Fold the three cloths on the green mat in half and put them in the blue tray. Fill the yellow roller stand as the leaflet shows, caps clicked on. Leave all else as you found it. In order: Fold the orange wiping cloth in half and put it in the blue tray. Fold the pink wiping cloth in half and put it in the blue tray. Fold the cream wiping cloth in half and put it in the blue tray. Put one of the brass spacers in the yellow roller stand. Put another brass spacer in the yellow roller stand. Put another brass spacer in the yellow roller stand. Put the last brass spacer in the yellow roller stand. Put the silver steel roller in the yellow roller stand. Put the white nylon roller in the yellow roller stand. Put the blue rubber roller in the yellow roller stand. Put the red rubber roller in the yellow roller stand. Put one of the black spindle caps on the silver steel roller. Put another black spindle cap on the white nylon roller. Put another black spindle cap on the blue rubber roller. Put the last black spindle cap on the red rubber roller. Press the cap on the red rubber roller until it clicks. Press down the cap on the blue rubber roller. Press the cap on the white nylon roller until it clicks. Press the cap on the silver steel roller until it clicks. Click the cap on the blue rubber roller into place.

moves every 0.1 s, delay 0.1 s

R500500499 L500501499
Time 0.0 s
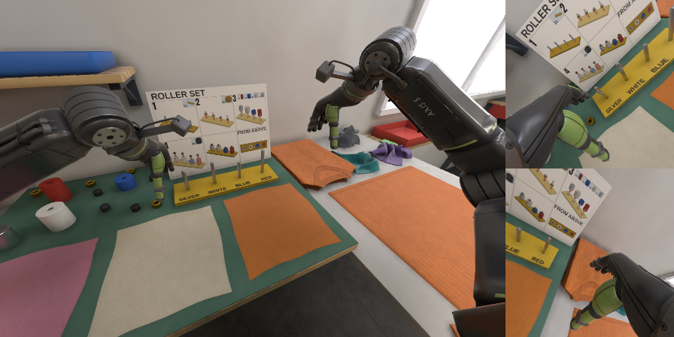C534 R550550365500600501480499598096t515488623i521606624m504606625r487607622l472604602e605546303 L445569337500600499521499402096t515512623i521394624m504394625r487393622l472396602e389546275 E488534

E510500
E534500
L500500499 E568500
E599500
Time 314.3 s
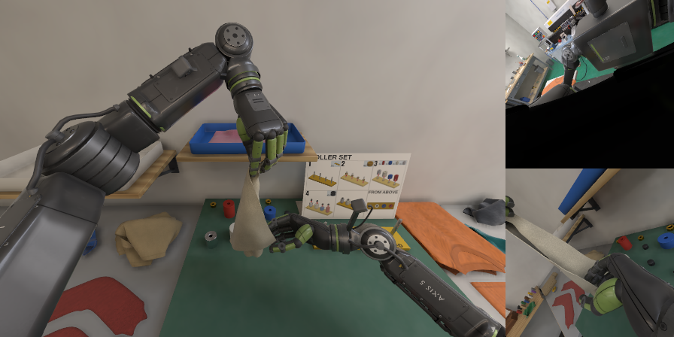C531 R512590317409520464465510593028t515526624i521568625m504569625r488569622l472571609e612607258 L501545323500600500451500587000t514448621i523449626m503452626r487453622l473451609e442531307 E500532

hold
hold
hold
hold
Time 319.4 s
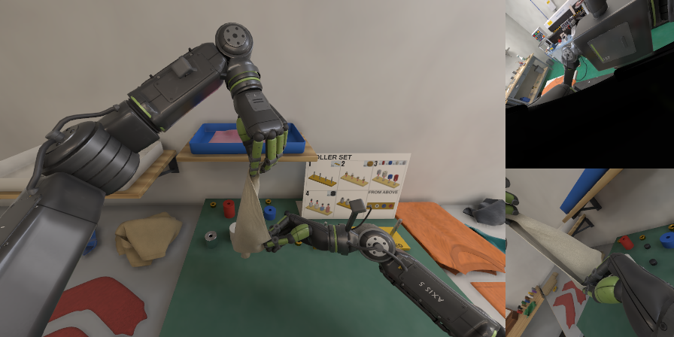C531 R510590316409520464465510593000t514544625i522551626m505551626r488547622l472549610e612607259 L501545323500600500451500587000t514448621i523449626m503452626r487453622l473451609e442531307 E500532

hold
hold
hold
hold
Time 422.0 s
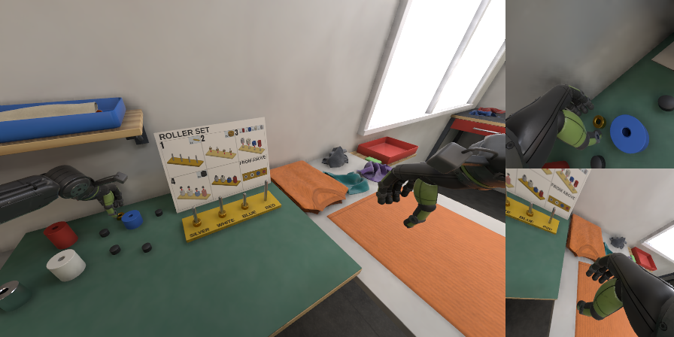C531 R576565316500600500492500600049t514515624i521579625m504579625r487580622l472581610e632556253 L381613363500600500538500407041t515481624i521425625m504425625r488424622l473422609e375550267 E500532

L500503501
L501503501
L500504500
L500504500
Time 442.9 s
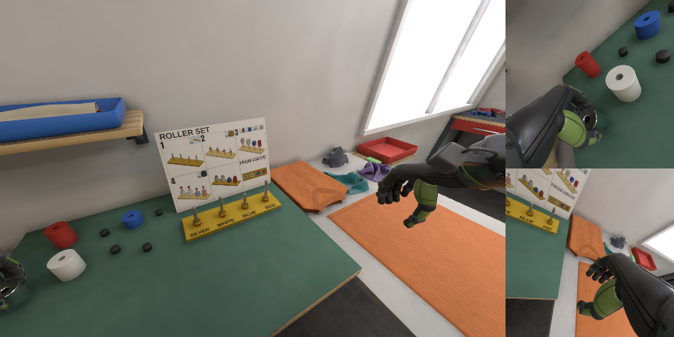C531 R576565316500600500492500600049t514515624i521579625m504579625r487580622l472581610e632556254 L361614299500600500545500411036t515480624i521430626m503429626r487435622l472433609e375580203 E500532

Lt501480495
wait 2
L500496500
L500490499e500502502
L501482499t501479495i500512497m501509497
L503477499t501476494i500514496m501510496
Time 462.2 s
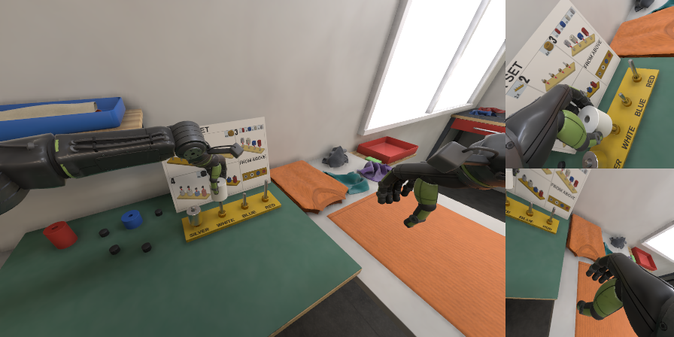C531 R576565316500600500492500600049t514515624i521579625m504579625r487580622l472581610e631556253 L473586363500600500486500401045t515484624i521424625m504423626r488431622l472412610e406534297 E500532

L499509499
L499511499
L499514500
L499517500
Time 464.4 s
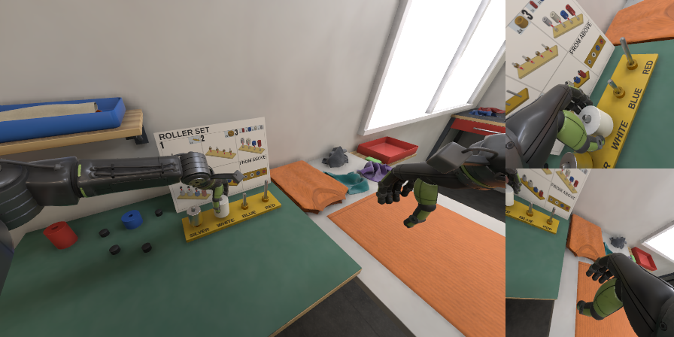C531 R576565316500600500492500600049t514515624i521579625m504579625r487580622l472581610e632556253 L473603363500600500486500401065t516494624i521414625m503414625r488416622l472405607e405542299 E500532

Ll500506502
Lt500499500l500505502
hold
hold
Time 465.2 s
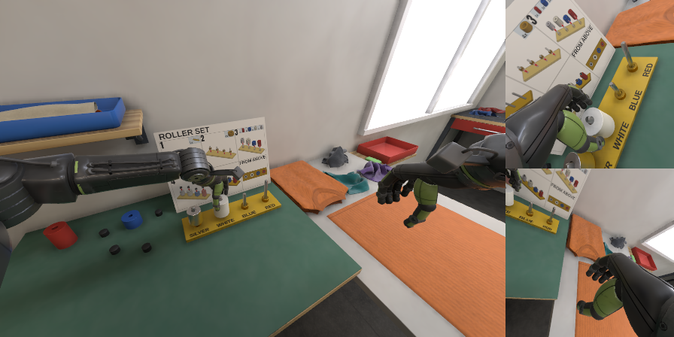C531 R576565316500600500492500600049t514515624i521579625m504579625r487580622l472581610e631556253 L473598363500600500486500401066t515494624i521412626m504412625r487412621l473413610e405540298 E500532

L494479497m500497500
L488483493
L479491489500498500500e483494486
L470499485500496500500l499498499e477498482
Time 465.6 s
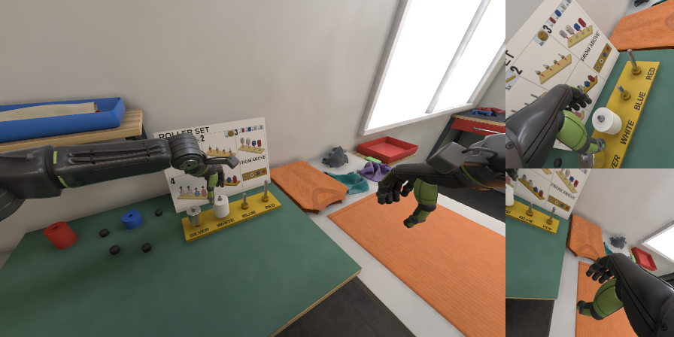C531 R576565316500600500492500600049t514515624i521579625m504579625r487580622l472581610e631556253 L468591360500600500487500401072t515497624i521410626m504410625r487409621l473409609e401536294 E500532

L461503481500493500500e471503477
L455504479500492500500t500501500m500499500r500499500e468505472
L451505477499491500500e467508468
L450505478499490500500e469509466
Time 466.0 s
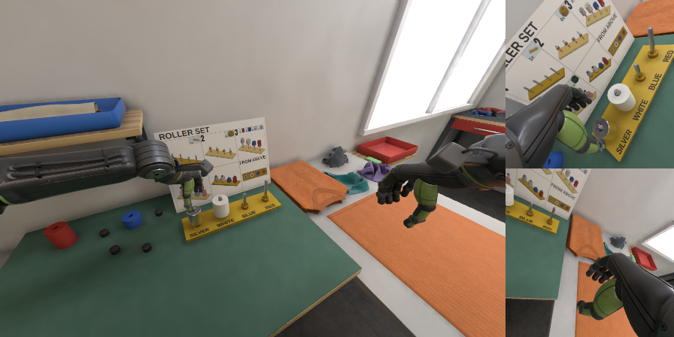C531 R576565316500600500492500600049t514515624i521579625m504579625r487580622l472581610e632556253 L449592351500600500499500400073t515497624i521410626m504409625r487408621l473411609e387539282 E500532

L453506481500491500500e474509467
L454508485500491500500
L455511490500491500500
L455515494499491500500
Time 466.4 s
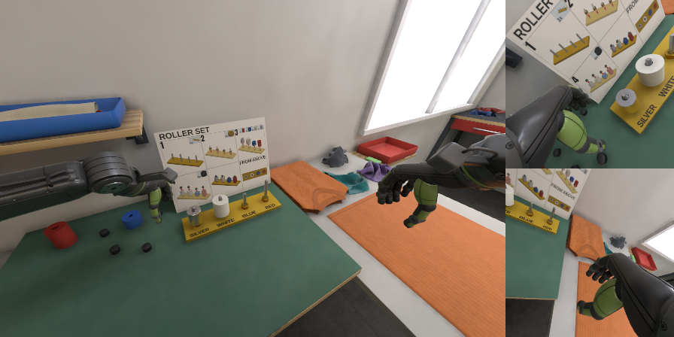C531 R576565316500600500492500600049t514515624i521579625m504579625r487580622l472581610e632556253 L429595345501600500513500401073t515498624i521410626m504409625r487408621l473411609e376544268 E500532

L456517499499492501500
L457518503500492501500
L463517506500493500500
L468515508500494500500
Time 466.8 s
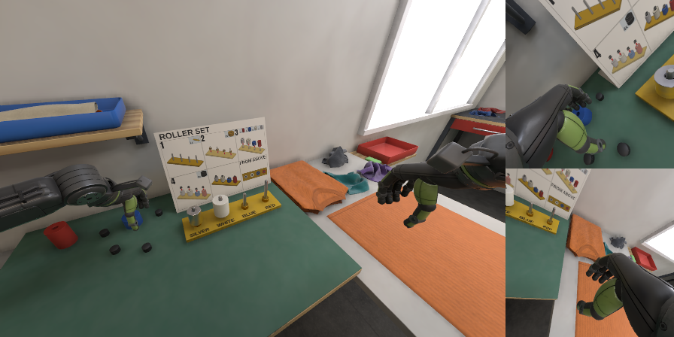C531 R576565316500600500492500600049t514515624i521579625m504579625r487580622l472581610e632556253 L411603346501600499525499403073t515498624i521410626m504409625r487408621l473411609e372550260 E500532

L474512511500495501500e500500500
L477509513500496501500
L480506516501497500500
L483506518501497500500
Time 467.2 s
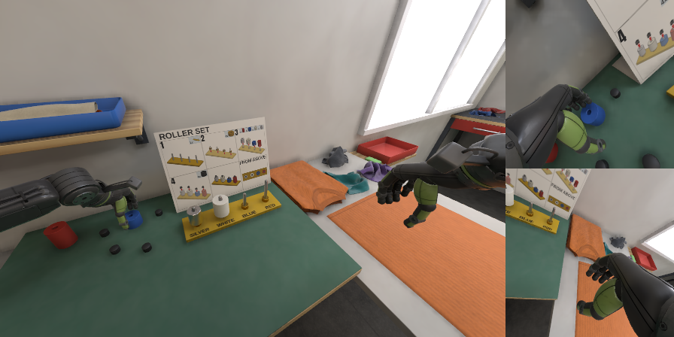C531 R576565316500600500492500600049t514515624i521579625m504579625r487580622l472581610e632556253 L400607352501600499531499405073t515498624i521410626m504409625r487408621l473411609e372550261 E500532

L489504516
L494502512
L497501506
L499501501
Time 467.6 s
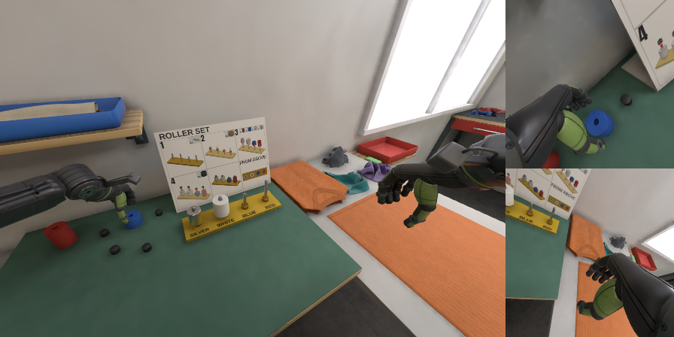C531 R576565316500600500492500600049t514515624i521579625m504579625r487580622l472581610e632556253 L396608357500600500532500405073t515498624i521410626m504409625r487408621l473411609e374550265 E500532

hold
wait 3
L501501500
hold
hold
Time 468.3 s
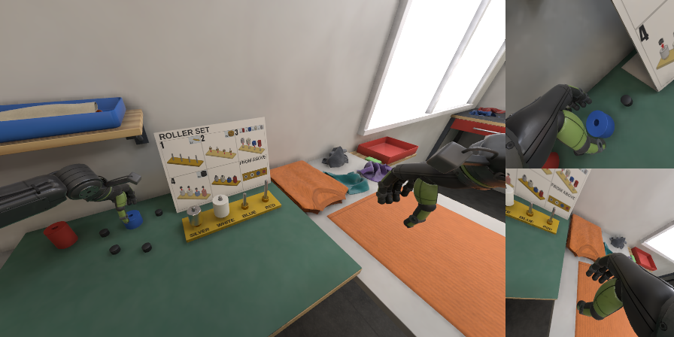C531 R576565316500600500492500600049t514515624i521579625m504579625r487580622l472581610e632556253 L397608357500600500532500405073t515498624i521410626m504409625r487408621l473411609e374550265 E500532

hold
L500504499
L500507499
L500511499
L500512500
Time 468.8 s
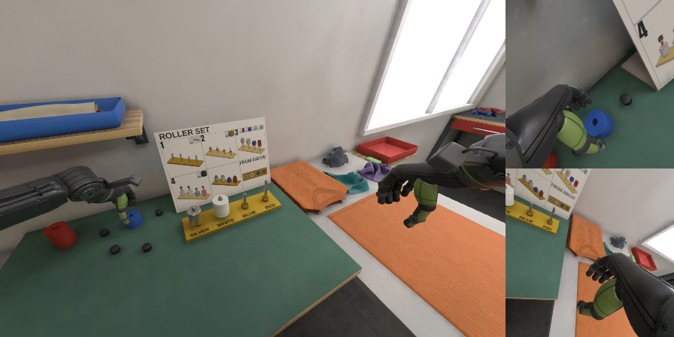C531 R576565316500600500492500600049t514515624i521579625m504579625r487580622l472581610e632556253 L397611357500600500532500405073t515498624i521410626m504409625r487408621l473411609e374551265 E500532

L500513500
L500513499
L500510499
L500507500
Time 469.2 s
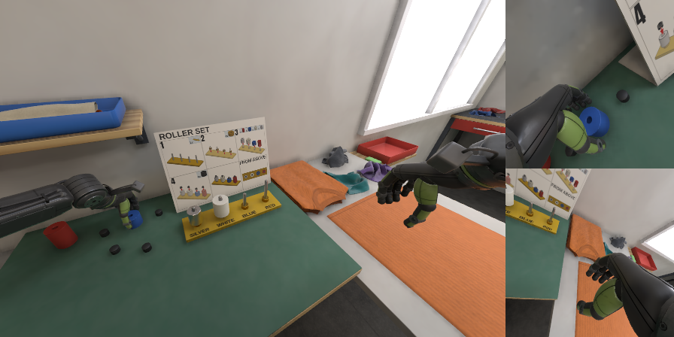C531 R576565316500600500492500600049t514515624i521579625m504579625r487580622l472581610e632556253 L397616357500600500532500405073t515498624i521410626m504409625r487408621l473411609e374552265 E500532

hold
L500501500
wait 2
Lt500494500i500503500m500505500r500506500l500503500
Ll500503500
Lt500494500i500503500m500505500r500506500l499502500
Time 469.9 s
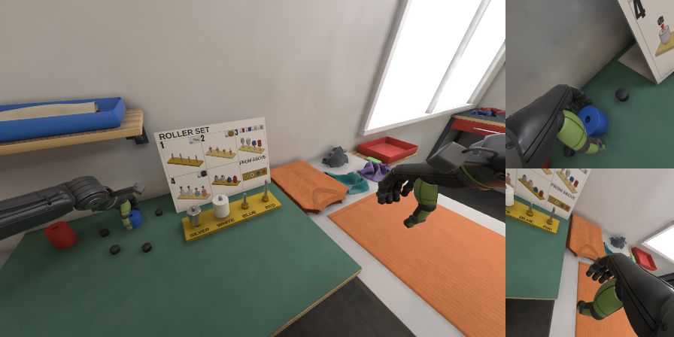C531 R576565316500600500492500600049t514515624i521579625m504579625r487580622l472581610e632556253 L396616357500600500532500405068t515495624i521411626m504411625r487412621l473415610e374552266 E500532

Lt500495500i500503500m500505500r500505500l499498499
Lt500495500i500503500m500505500r500505500l499497498
Lt500495500i500504500m500505500r500505500l499493498
Lt500496500i500504500m500505500r500505500l499492498
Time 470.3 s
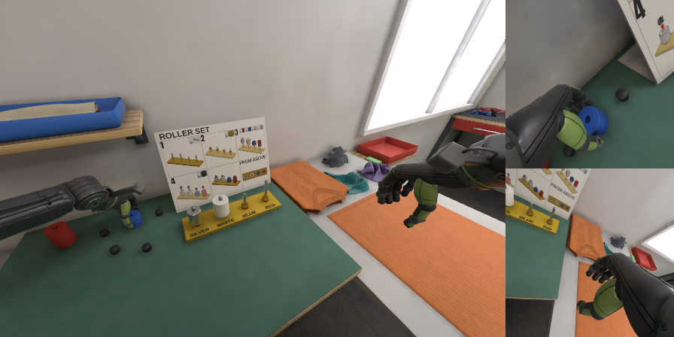C531 R576565316500600500492500600049t514515624i521579625m504579625r487580622l472581610e632556253 L396616357500600500532500405057t515488624i521415626m504418625r487418621l473418611e374552266 E500532

Lt500496500i500504500m500505500r500505500
Lt500501500i500504500m500505500r500505500
Li500505500m500500499r500505500
Li500505500r500504500
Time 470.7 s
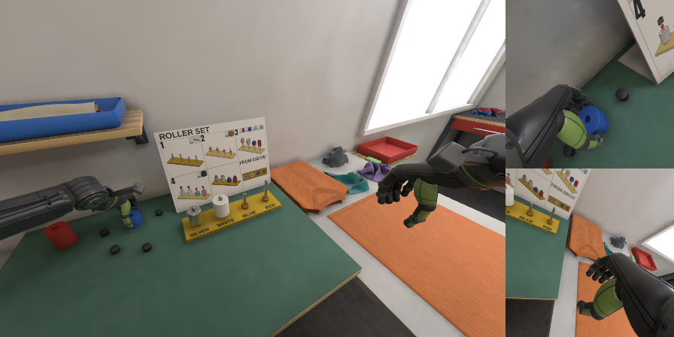C531 R576565316500600500492500600049t514515624i521579625m504579625r487580622l472581610e632556253 L396616357500600500532500405051t515487624i521420626m504422626r487425621l472410609e374552266 E500532

Li500505500m500499500r500505500
Lt500499500i500501499r500501500
Lt500488499i500506499m500503500
Lt501477497i500511498m500506499l500501500
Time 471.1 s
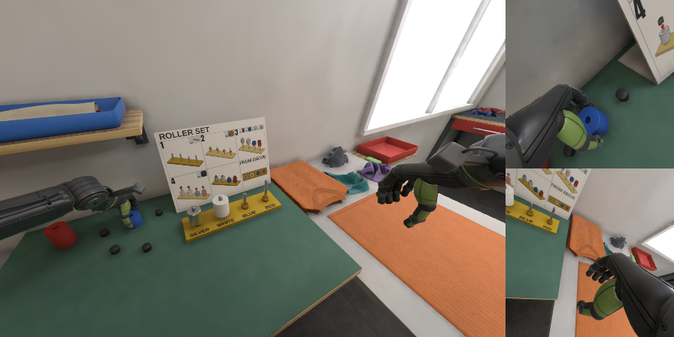C531 R576565316500600500492500600049t514515624i521579625m504579625r487580622l472581610e632556253 L396616357500600500532500405051t515488624i521423625m504421625r487429621l472410609e374552266 E500532

Lt502471494i499516497m500508498
Li499516497l500501500
Lt502472494i499519497m500510498r500502500l500502501
hold
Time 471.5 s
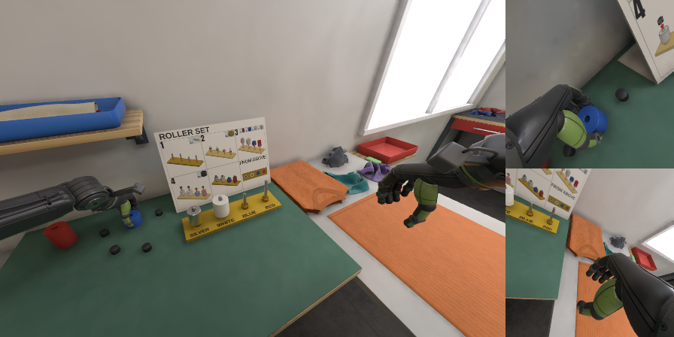C531 R576565316500600500492500600049t514515624i521579625m504579625r487580622l472581610e632556253 L396616357500600500532500405046t515484624i521423625m504422625r487428621l472411609e374552266 E500532

Li499519496
Lt502472493l500499500
L500498499
L501493498
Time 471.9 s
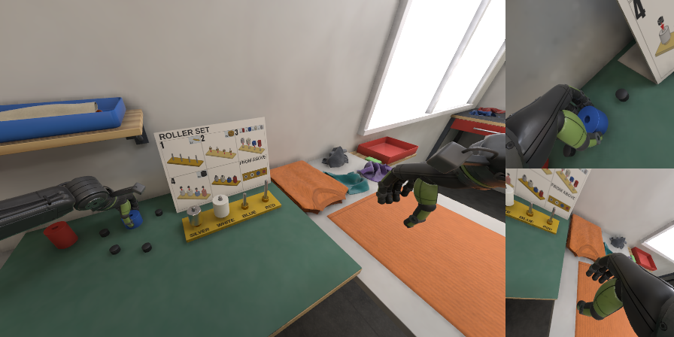C531 R576565316500600500492500600049t514515624i521579625m504579625r487580622l472581610e632556253 L396616357500600500532500405046t515484624i521424626m503422625r487429621l472412610e374552266 E500532

L503486495
L505482491e498494494
L511481485500502500500e497493491
L520481478500504500500
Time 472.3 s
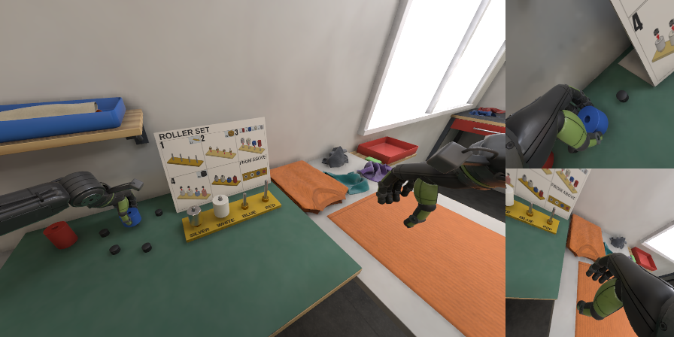C531 R576565316500600500492500600049t514515624i521579625m504579625r487580622l472581610e632556253 L398610355500600500532500405046t516484624i521424626m503422625r487429621l472412610e373550262 E500532

L527482476499506500500
L530481480499506500500
L533480487500507500500
L536479492500508500500
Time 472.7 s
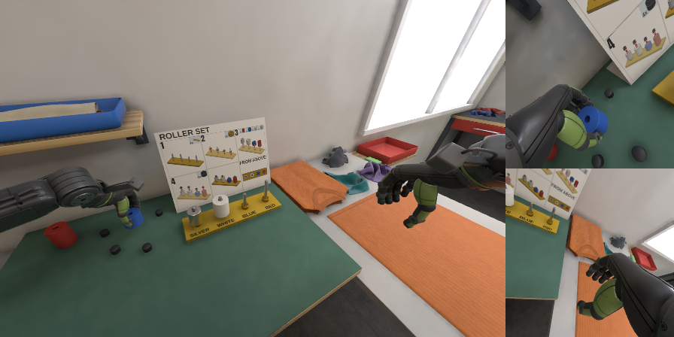C531 R576565316500600500492500600049t514515624i521579625m504579625r487580622l472581610e632556253 L410601346500600500524500403046t516484624i521424626m503422625r487429621l472412610e372549260 E500532

L540477497500508500500
L543478501499508499500e512482521
L545481504499508499500
L545485507500508500500t500472493i500518496m501510498
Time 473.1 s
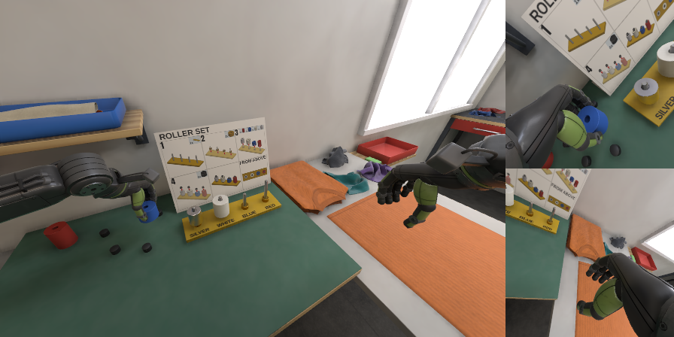C531 R576565316500600500492500600049t514515624i521579625m504579625r487580622l472581610e632556253 L428591345500600499512499401046t516484624i521424626m503422625r487429621l472412610e377542268 E500532

L545490510500508500500
L544494514500509500500e524486530
L544495518500509500500e527487530
L546496520500509500500e530490531
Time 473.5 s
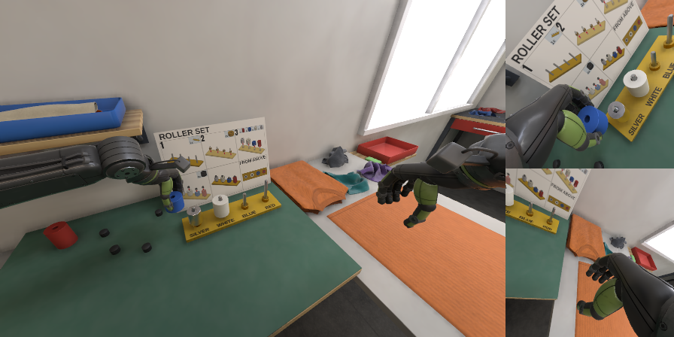C531 R576565316500600500492500600049t514515624i521579625m504579625r487580622l472581610e632556253 L448587350500600499499499400046t514484624i522424626m504422626r487429621l472412610e388536282 E500532

L546497520500509499500e532493530
L545498521501508499500t502472493r500503499e533495528
L543499521501508500500e534498526
L542500520501508500500e534500524
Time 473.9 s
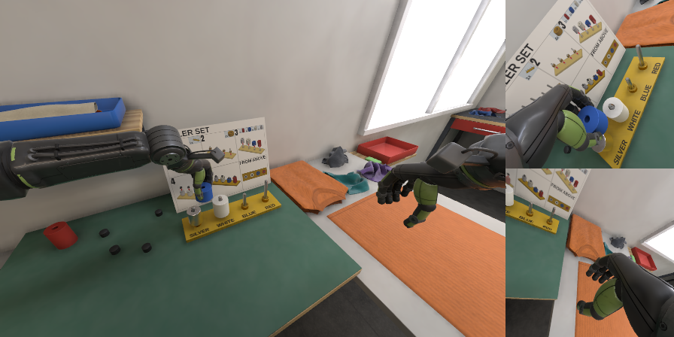C531 R576565316500600500492500600049t514515624i521579625m504579625r487580622l472581610e632556253 L468586360500600499486499401046t514484624i522424626m504422626r487430621l472412610e402534294 E500532

L541502520501507500500e534501521
L539504519500507499500e534503519
L533506516500506499500
L524507513501505500500
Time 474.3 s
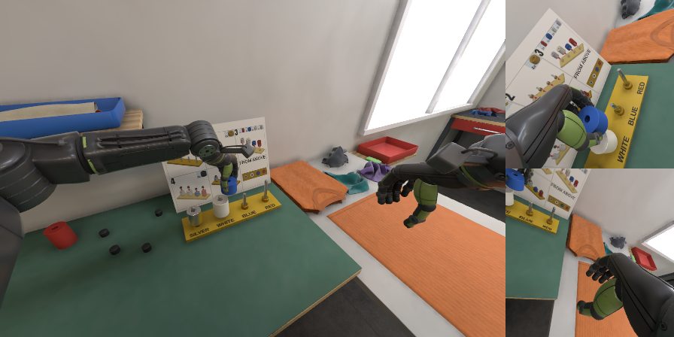C531 R576565316500600500493500600049t514515624i521579625m504579625r487580622l472581610e631556253 L486587368500600499474499403046t514484624i522424626m504422626r487430621l472412610e417535303 E500532

L516509509501504500500
L512511506
L508512504501501500500t503472493m501510497
L503510502501501500500
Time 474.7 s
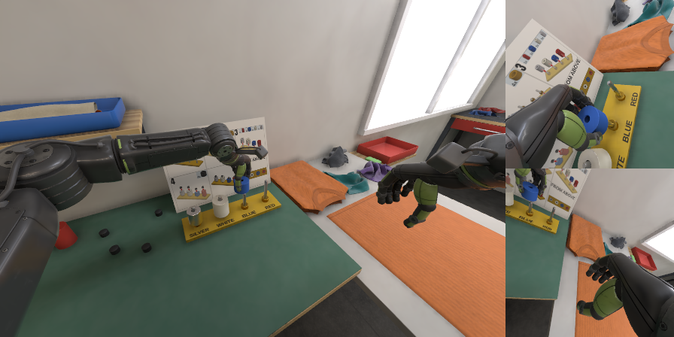C531 R576565316500600500492500600049t514515624i521579625m504579625r487580622l472581610e631556253 L493591373500600499470499405046t515484624i522424626m504422626r487430621l472412610e423539306 E500532

L500506500
hold
hold
L500500499
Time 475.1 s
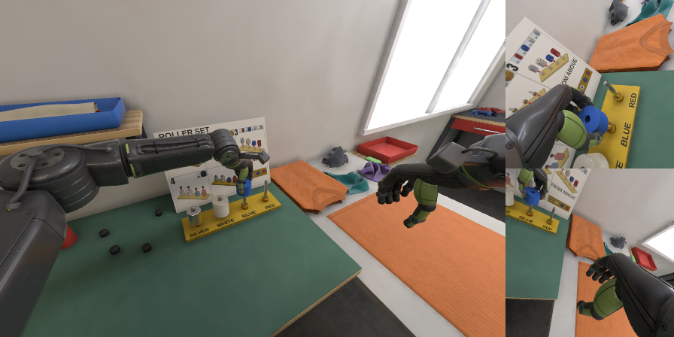C531 R576565316500600500492500600049t514515624i521579625m504579625r487580622l472581610e631556253 L494594373500600500469500405046t516484624i522424626m504422625r487431621l472412610e423540306 E500532

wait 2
L500501498
hold
L500502498
L500503498
